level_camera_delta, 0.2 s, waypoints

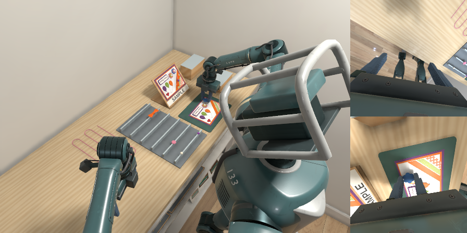R 182 889 1011, -1 100 -2, 84 -1 -54, 28. L -132 691 363, 0 100 0, 29 0 96, 110. Base. Camera 920, 2 71 70, 100 -2 0

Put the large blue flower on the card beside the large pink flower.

R506506510500500500496 L500500500 B500500500
